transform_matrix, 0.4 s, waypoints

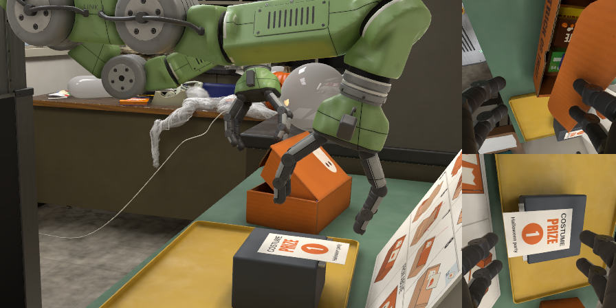R 615 -255 142, -26 1 -97, -96 3 26, 92, tips 18 -54 147, 18 54 147, -18 54 147, -18 -54 147. L 448 143 145, 14 -42 -90, 97 -10 20, 76, tips 19 46 146, 18 -46 147, -18 -46 147, -18 46 147. Base. Camera 669 -995 369, -23 95 -22, 97 24 3
right matrix: -0.030 -0.965 -0.261 0.615 -1.000 0.029 0.006 -0.255 0.002 0.261 -0.965 0.142; gripper: 0.092; thumb: 0.018 -0.054 0.147; index: 0.018 0.054 0.147; middle: -0.018 0.054 0.147; ring: -0.018 -0.054 0.147
left matrix: 0.179 0.974 0.140 0.448 0.900 -0.105 -0.422 0.143 -0.397 0.202 -0.896 0.145; gripper: 0.076; thumb: 0.019 0.046 0.146; index: 0.018 -0.046 0.147; middle: -0.018 -0.046 0.147; ring: -0.018 0.046 0.147
base: 0.000 0.000 0.000

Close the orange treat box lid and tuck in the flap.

right matrix: -0.030 -0.965 -0.259 0.614 -1.000 0.029 0.006 -0.255 0.002 0.259 -0.966 0.142; gripper: 0.093; middle: -0.018 0.053 0.147
left matrix: 0.264 0.825 0.501 0.445 0.952 -0.137 -0.276 0.119 -0.159 0.549 -0.821 0.136; gripper: 0.075; thumb: 0.019 0.045 0.147; index: 0.018 -0.044 0.147; middle: -0.018 -0.045 0.147; ring: -0.018 0.045 0.147
